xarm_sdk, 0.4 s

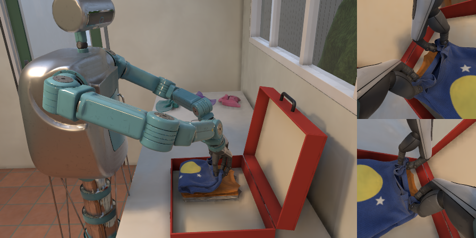R 513 -55 111, -18 -14 -97, 76 61 -23, 1, tips 19 41 123, 21 58 125, 4 57 126. L 508 79 112, -22 7 -97, -92 32 23, 2, tips 14 -40 123, 21 -58 125, 4 -58 125. Base. Camera 409 -1032 749, -4 92 -38, 100 2 -5
right.set_servo_cartesian([513.1, -54.8, 110.8, -166.6, -0.1, 128.8])
right.set_gripper_position(10)
right.move_thumb(18.7, 41.1, 123.2)
right.move_index(21.1, 57.7, 125.0)
right.move_middle(4.4, 56.7, 125.5)
left.set_servo_cartesian([507.5, 78.6, 112.1, 166.7, -0.3, -109.3])
left.set_gripper_position(22)
left.move_thumb(13.8, -40.5, 122.8)
left.move_index(21.5, -58.3, 125.3)
left.move_middle(4.2, -57.6, 125.0)
base.move(0.0, 0.0, 0.0)

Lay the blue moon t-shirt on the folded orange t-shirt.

right.set_servo_cartesian([536.9, -54.9, 82.4, -164.5, 0.1, 128.8])
right.set_gripper_position(0)
right.move_thumb(17.7, 60.0, 115.0)
right.move_index(20.1, 42.7, 119.0)
right.move_middle(4.7, 48.9, 121.9)
left.set_servo_cartesian([530.7, 81.1, 82.7, 164.5, -0.1, -109.3])
left.set_gripper_position(0)
left.move_thumb(17.9, -61.0, 113.4)
left.move_index(19.5, -42.4, 118.4)
left.move_middle(4.1, -49.5, 121.1)
base.move(0.0, 0.1, 0.0)
